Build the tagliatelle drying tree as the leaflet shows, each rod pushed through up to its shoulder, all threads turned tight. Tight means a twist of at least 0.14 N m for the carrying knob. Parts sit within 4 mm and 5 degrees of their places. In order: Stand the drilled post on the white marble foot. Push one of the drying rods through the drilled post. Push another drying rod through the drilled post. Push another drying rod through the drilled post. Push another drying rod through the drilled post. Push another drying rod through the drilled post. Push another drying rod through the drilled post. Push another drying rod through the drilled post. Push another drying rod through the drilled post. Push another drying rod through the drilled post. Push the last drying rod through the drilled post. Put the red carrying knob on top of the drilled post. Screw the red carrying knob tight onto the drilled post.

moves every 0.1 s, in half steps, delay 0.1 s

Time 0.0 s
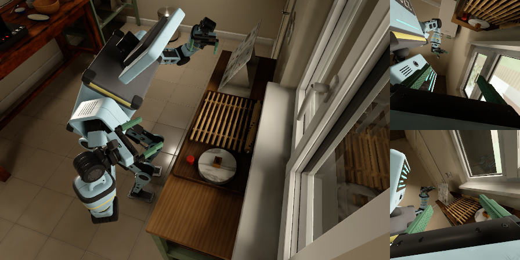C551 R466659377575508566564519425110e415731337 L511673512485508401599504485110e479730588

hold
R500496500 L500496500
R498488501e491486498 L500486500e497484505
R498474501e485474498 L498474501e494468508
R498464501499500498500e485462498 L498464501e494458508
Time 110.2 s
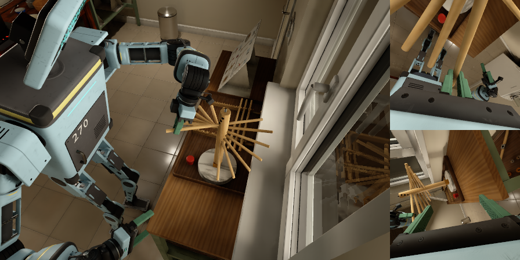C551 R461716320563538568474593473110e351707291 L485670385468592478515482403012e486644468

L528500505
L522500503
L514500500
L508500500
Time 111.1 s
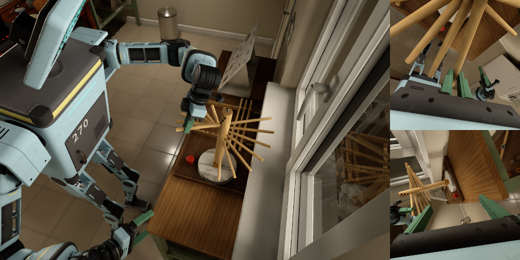C551 R461716320563538568474593473110e351707291 L493670386468592478516482403012e486644467

L488500498
L492500498
hold
L500500500500500500510
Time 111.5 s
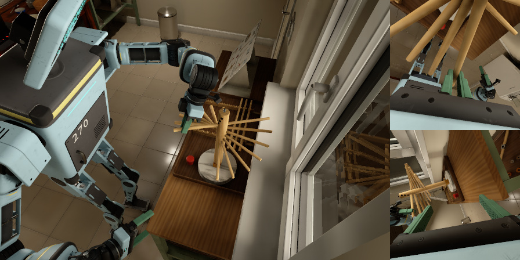C551 R461716320563538568474593473110e351707291 L491670386468592478516482403012e486644468

L500500500
hold
hold
L500498500
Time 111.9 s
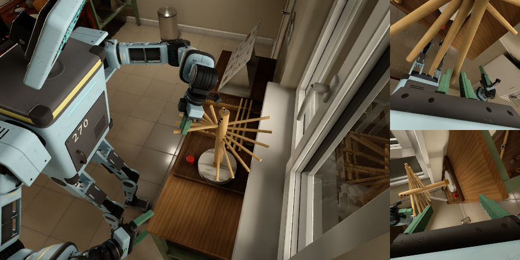C551 R461716320563538568474593473110e351707291 L490670386468592478516482403022e486644468

L504486504
L510474510
L517466536498494496500
L522466567494486492500
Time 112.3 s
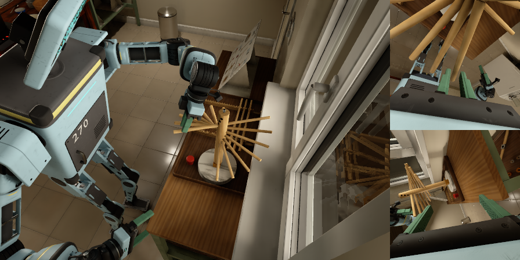C551 R461716320563538568474593473110e351707291 L491668387468592478516482403022e486643468

L524478593492482488500
L524494605494480486500e475500613
L524510607496480486500e467506615
L524522605494480484500e457514613
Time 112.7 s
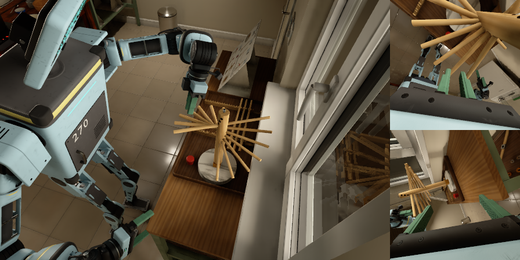C551 R461716321563538568474593473110e351707291 L497663405479593470526476406022e483642488

L524536603496478482500
L524544599496478480500
L526560591496476482500
L528568583494474482500
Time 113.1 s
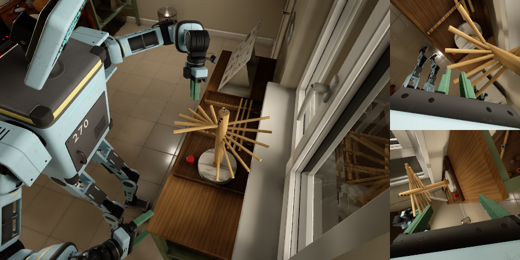C551 R461716320563538568474593473110e351707291 L502670428497594465537468413022e471646512

L530574571492472482500
L531580561490470482500
L533582547488468484500
L535582537486468484500
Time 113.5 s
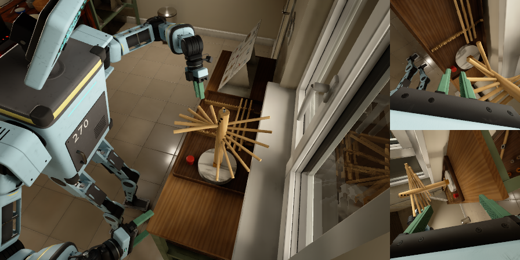C551 R461716320563538568474593473110e351707291 L508686443518590461549457424022e456651528

L539584525482470486500
L544584513480470486500
L548586505480470486500
L550582497480470486500e506528490
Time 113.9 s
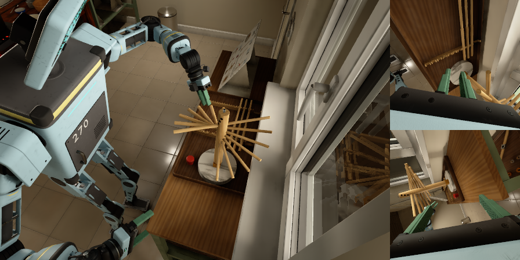C551 R461716320563538568474593473110e351707291 L517705449537582456560443444022e448655534

L556580487482472486500
L560574479484474486500
L567568474486476488500
L571560470488478488500
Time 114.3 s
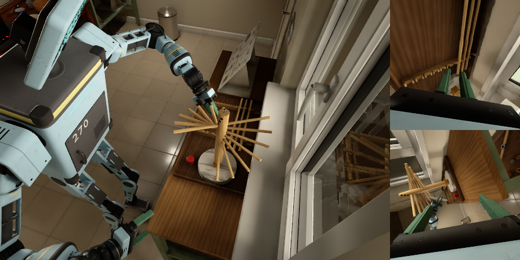C551 R461716320563538568474593473110e351707291 L528722447554571455563430465022e451663530

L565548469490482490500
L555534473494486492500
L540520479496490494500
L524512487
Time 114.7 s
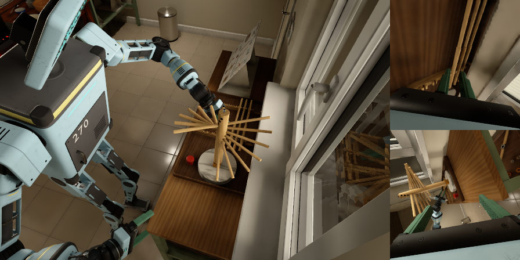C551 R461716320563538568474593473110e351707291 L542733441564564458561424478022e457676520

L512504494
L506500498500498500500
hold
hold
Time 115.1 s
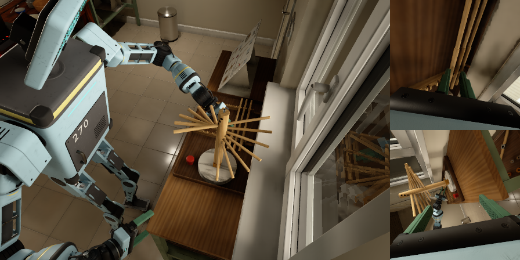C551 R461716320563538568474593473110e351707291 L545734440566563459561423480022e458678517

L504508498
L506516494
L510524492
L514526492
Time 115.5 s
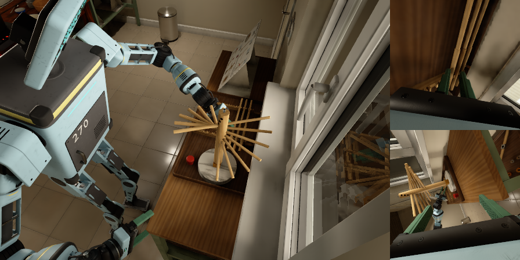C551 R461716320563538568474593473110e351707291 L546736439566563459561423480022e458679515

L514524492
L514518492e512504482
L510510492
L506504494
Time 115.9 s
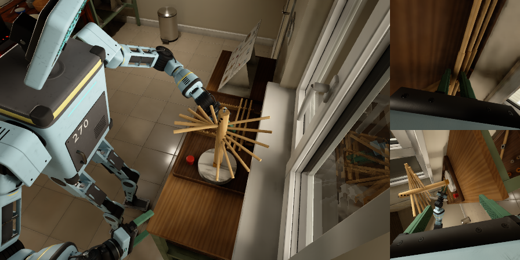C551 R461716320563538568474593473110e351707291 L549741437566563459561423480022e460682511

hold
L502500500500500500478
hold
hold
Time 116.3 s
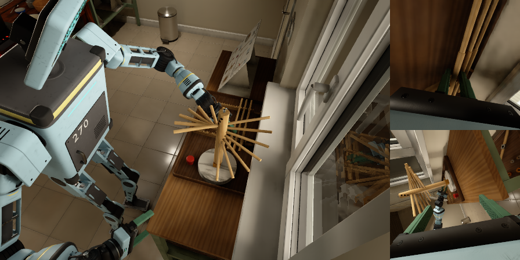C551 R461716320563538568474593473110e351707291 L550742437566563459561423480018e461682510

hold
hold
L498490500
L496478502500502500500
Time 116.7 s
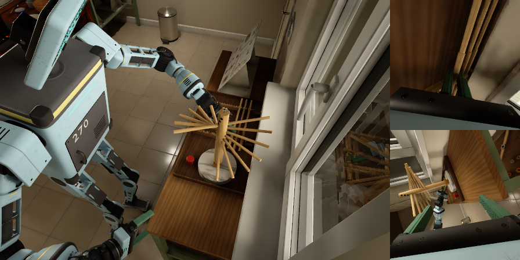C551 R461716320563538568474593473110e351707291 L550741436566563459561423480012e461682510

L488474516504506504500
L473476525508510510500
L453476531510516516500
L435474533509522522500
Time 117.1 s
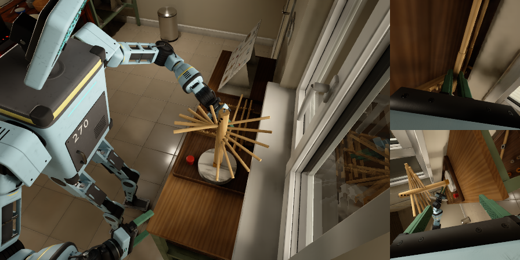C551 R461716320563538568474593473110e351707291 L546736440561568458563427474012e461676515

L425468528509526524500e485436544
L420464520509528528500
L416458514511530530500
L410452508511532532500
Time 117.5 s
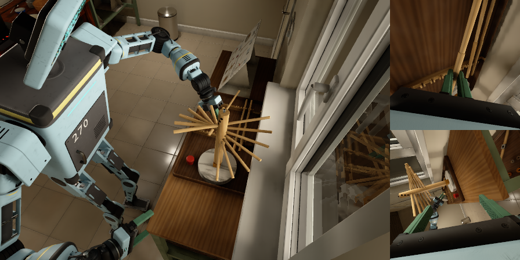C551 R461716320563537568474593473110e351707291 L529729446539580455569442456012e457664524

L410446502511532534500
L410442496511532536500
L410438490511532534500
L410434486511530534500
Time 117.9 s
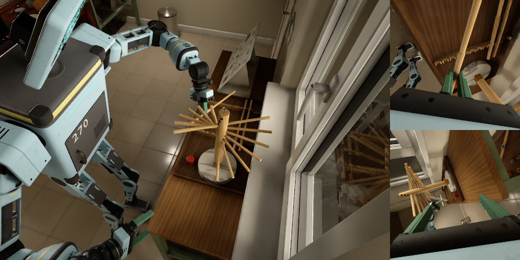C551 R461716320563538568474593473110e351707291 L510717446507590457568464436012e455657528

L412430478511528532500e520478486
L413426470511526530500
L413422462511524526500
L415420454511522522500
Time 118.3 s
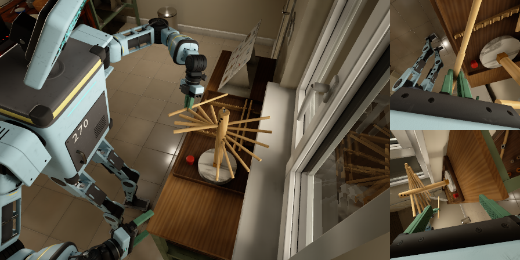C551 R461716320563538568474593473110e351707291 L490701441478591466559484421012e459653526

L421420444512516516500
L427418436512512512500
L436422431510508506500e551466437
L444424425508504498500
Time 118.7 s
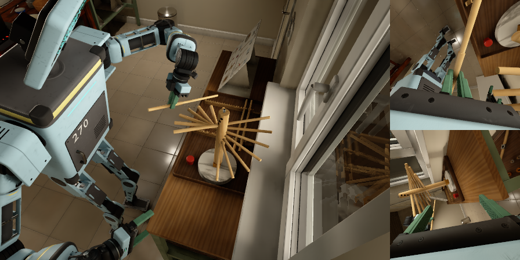C551 R461716320563538568474593473110e351707291 L474684429465591477551497414012e468649516

L450428419506502492500
L456432413506500490500
L464436405504498486500
L472442399504498484500
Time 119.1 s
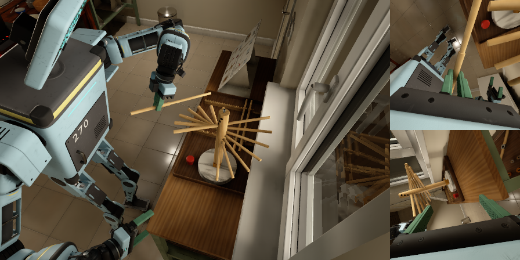C551 R461716320563538568474593473110e351707291 L463669411471594482550499413012e479639498

L478450393504498484500
L485460390502498484500e509442380
L491474386502500486500e499450380
L499488384502502490500
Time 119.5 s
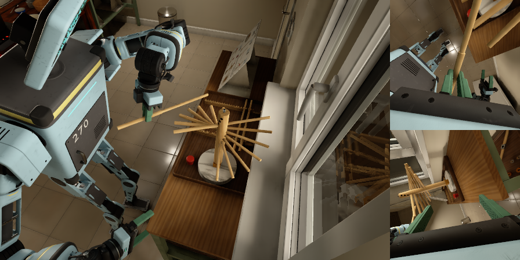C551 R461716320563538568474593473110e351707291 L459659387483597485551496414012e484626472

L505508390504506494500
L510522404504506498500
L512532426502506500500
L513534446502504502500
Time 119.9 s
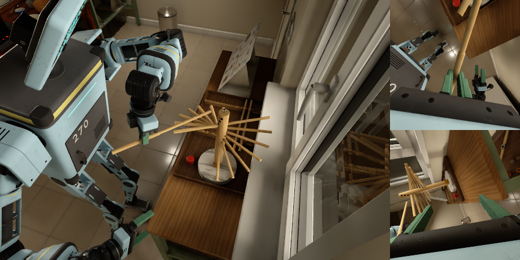C551 R461716320563538568474593473110e351707291 L460661365485598490547498412012e481622447

L513526470502502502500
L510516486500502502500
L506508496
hold
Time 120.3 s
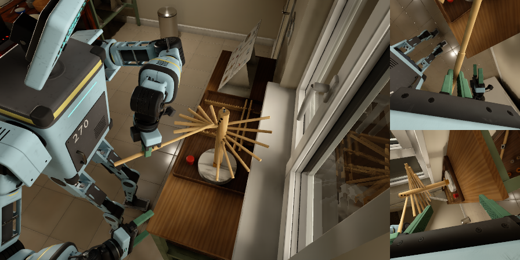C551 R461716320563538568474593473110e351707291 L462666359484598491545500411012e480626439

hold
hold
L506500504
L512500506500502500500
L514500508
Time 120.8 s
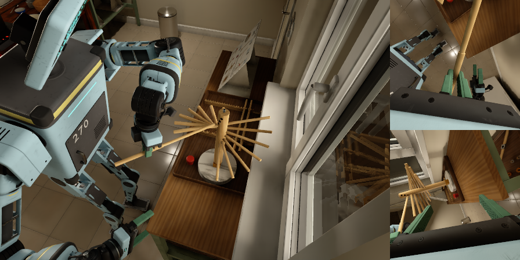C551 R461716320563538568474593473110e351707291 L462666359484598491545499411012e480626440

L516500510
L516500510
L518500508
L516500506
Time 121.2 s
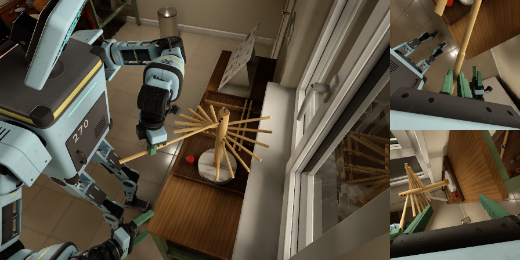C551 R461716320563538568474593473110e351707291 L466666361484598491545499410012e481627442

L514500506
hold
L502500502
hold
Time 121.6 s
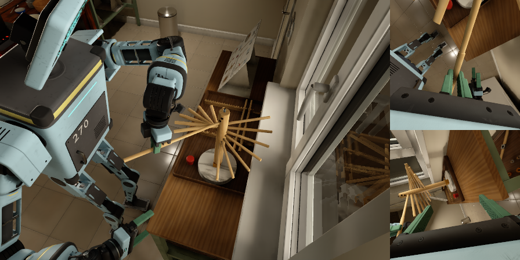C551 R461716320563538568474593473110e351707291 L468666362483598491545499411012e482627443

hold
L508500504
L520500508
L534500517
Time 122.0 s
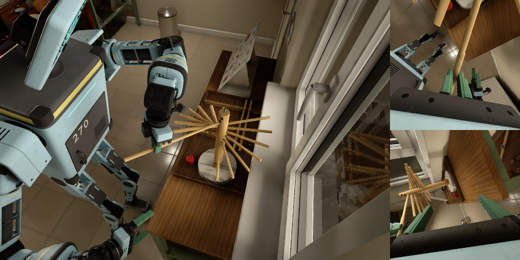C551 R461716320563538568474593473110e351707291 L470666363483598491544499410012e482627444

L547502525
L555502527e505500526
L557502529e503498524
L555500529e503502522
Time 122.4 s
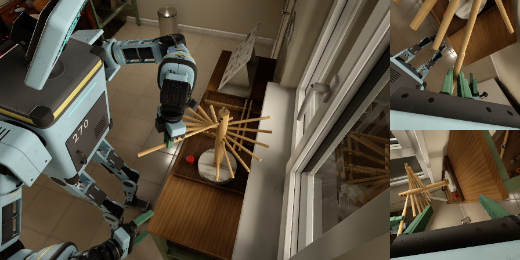C551 R461716320563538568474593473110e351707291 L480666368484598491545499411012e483628448

L557500529e504504520
L557502529e504504518
L555502529e504502516
L555502529e504502514
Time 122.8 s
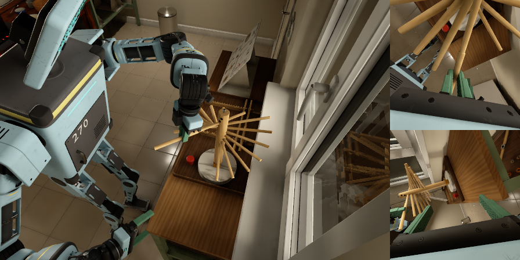C551 R461716320563538568474593473110e351707291 L493666375484598491545499410012e484629453

L553500527e502502510
L549500525e502502508
L544500521e500500504
L536502519e500500502
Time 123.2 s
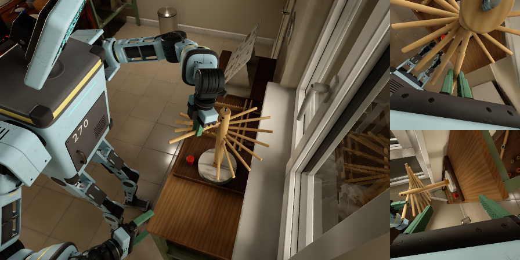C551 R461716320563538568474593473110e351707291 L504667380484598491545499411012e484629455

L530500515
L526502513
L520502508
L514500506
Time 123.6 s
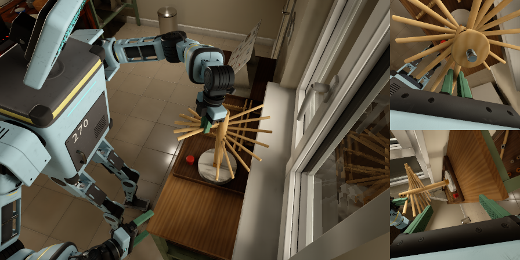C551 R461716320563538568474593473110e351707291 L510667384484598491545499410012e484629455

L508500504
hold
hold
hold
L494500498
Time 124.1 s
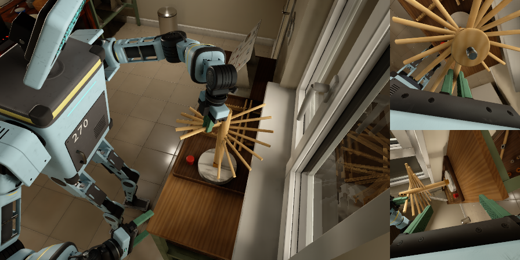C551 R461716320563538568474593473110e351707291 L512667384484598492545499410012e484629455

L488500494
L488500494
L492500496
hold
